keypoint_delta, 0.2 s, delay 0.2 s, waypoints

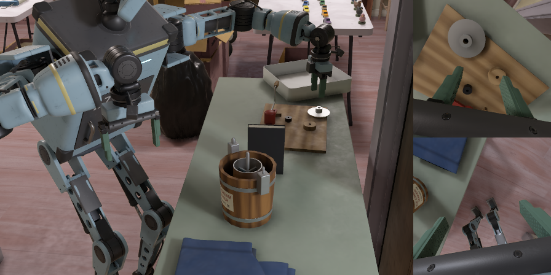R -194 595 1023, 0 100 0, -87 0 -49, 110. L 382 767 1695, 0 100 -1, 21 -1 -98, 58. Base. Camera 902, -2 49 87, 100 3 0

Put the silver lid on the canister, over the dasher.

R500500500 L519523535502501502501499501 B500500500
